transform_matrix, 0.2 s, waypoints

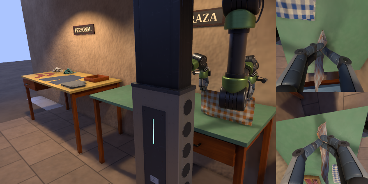R 497 -174 987, 13 0 -99, -99 7 -13, 0, tips 0 -7 145, 12 4 146, -12 3 147. L 510 113 988, 13 0 -99, 99 -1 13, 0, tips 0 7 145, 12 -4 146, -12 -4 147. Base. Camera -776 -502 1355, 69 67 -26, 69 -72 -4
right matrix: -0.073 -0.989 0.130 0.497 -0.997 0.073 -0.001 -0.174 -0.009 -0.129 -0.992 0.987; gripper: 0.000; thumb: 0.000 -0.007 0.145; index: 0.012 0.004 0.146; middle: -0.012 0.003 0.147
left matrix: 0.008 0.992 0.126 0.510 1.000 -0.008 0.001 0.113 0.002 0.126 -0.992 0.988; gripper: 0.000; thumb: 0.000 0.007 0.145; index: 0.012 -0.004 0.146; middle: -0.012 -0.004 0.147
base: 0.000 0.000 0.000

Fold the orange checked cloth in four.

right matrix: -0.073 -0.993 0.096 0.564 -0.997 0.074 0.004 -0.167 -0.011 -0.095 -0.995 1.008; thumb: 0.000 0.012 0.135; index: 0.012 -0.009 0.139; middle: -0.012 -0.012 0.138
left matrix: 0.025 0.995 0.093 0.572 1.000 -0.025 0.001 0.121 0.004 0.093 -0.996 1.009; thumb: 0.000 -0.013 0.134; index: 0.012 0.010 0.139; middle: -0.012 0.013 0.138
